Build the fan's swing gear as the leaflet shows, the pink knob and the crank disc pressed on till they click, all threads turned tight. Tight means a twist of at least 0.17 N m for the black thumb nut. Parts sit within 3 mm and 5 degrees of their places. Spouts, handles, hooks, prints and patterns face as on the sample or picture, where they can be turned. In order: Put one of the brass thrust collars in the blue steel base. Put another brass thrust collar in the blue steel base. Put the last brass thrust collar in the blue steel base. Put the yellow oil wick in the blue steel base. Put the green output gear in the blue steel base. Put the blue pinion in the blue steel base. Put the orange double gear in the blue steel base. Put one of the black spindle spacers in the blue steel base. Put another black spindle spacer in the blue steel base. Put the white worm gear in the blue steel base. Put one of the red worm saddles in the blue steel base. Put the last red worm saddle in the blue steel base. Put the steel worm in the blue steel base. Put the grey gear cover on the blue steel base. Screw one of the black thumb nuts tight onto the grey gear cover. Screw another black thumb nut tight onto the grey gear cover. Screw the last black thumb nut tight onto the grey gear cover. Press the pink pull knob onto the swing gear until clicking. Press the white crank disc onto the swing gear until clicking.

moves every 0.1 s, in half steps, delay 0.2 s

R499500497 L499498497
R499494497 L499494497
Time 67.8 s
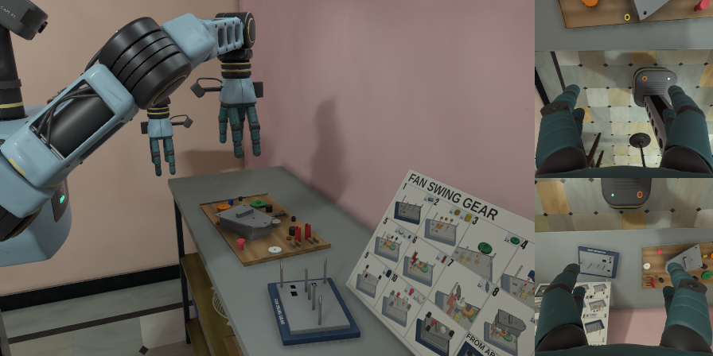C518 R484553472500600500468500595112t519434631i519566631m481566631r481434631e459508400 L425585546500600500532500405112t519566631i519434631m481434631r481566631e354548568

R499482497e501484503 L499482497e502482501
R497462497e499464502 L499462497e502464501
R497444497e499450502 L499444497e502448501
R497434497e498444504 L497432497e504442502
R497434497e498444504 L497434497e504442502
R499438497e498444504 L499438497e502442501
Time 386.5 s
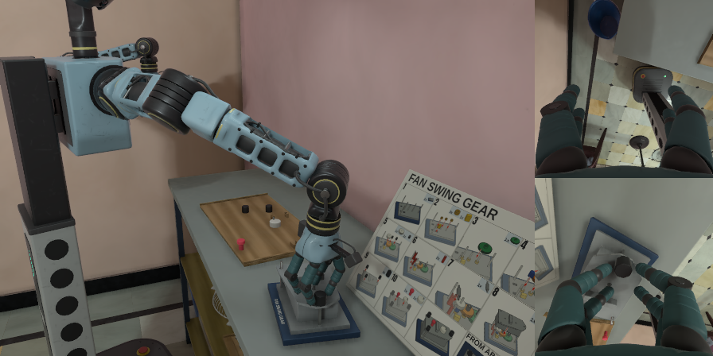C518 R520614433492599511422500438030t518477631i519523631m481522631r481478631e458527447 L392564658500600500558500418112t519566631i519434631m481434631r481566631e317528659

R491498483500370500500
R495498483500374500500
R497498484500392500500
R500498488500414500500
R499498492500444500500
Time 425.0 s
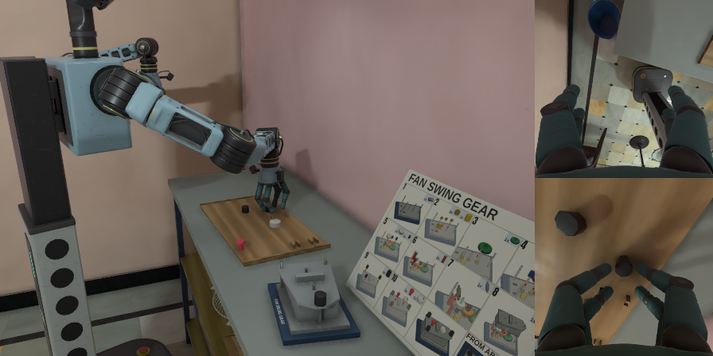C518 R502630577506600494570500572031t519476631i519524631m481523631r481477631e477565507 L391564658500600500558500418112t519566631i519434631m481434631r481566631e317528659

Rt500504500i500495500m500495500r500505500
Rt500499500i500500499m500495500r500504500
Ri500500499m500495500
Rt500504499i500494498m500496499r500504499
Rt500510497i500484495m500489495r500512495
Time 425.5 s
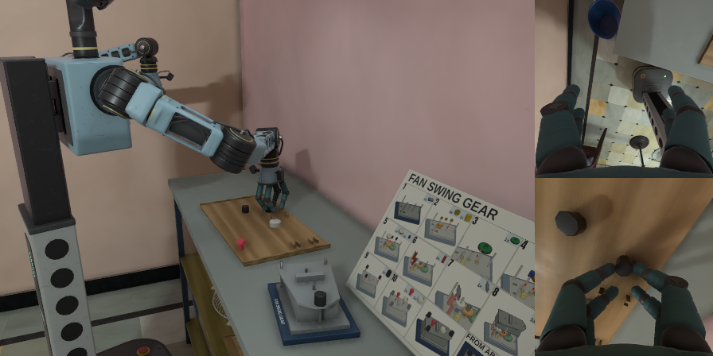C518 R502630577506600494570500572021t519482631i519519631m481517631r481485631e477565507 L391564658500600500558500418112t519566631i519434631m481434631r481566631e317528659

Rt500515494i500476490m500481491r500519490
Rt500516493i500475489m500481491r500519490
Rt500517493i500475489
R500492498
R499480496t500516494
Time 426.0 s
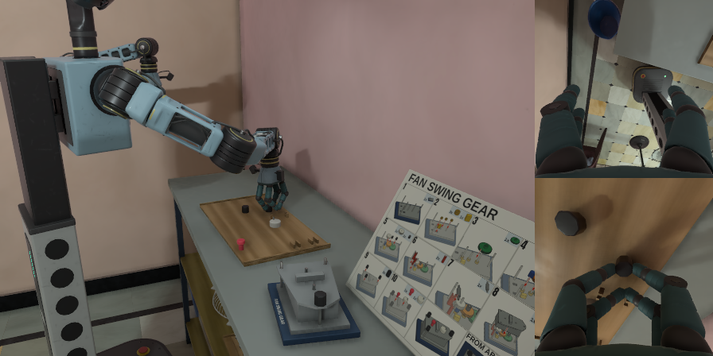C518 R502630577506600494570500572016t519484630i519517631m481507627r481495627e477565507 L391564658500600500558500418112t519566631i519434631m481434631r481566631e317528659

R503464483500496500500
R511450457500486500500
R522442427500476500500e518466428
R532444395500466500500e515458400
R537452376500458500500
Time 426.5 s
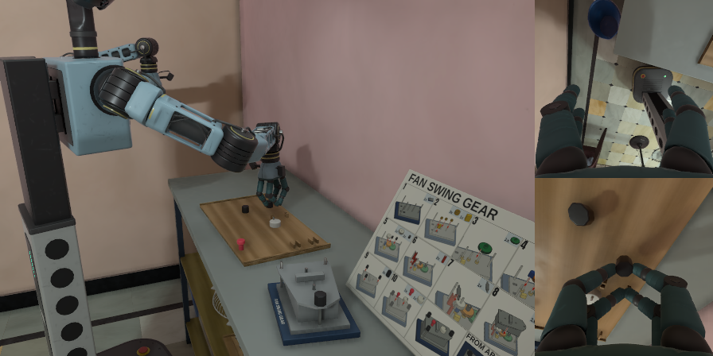C518 R503625574507600494567500574016t519484630i519517631m481506627r481495627e478564505 L391564659500600500558500418112t519566631i519434631m481434631r481566631e317528659

R539460365500454500500
R541466361498452500500
R540470359498452500500
R542474359498452500500
R540476359498452502500
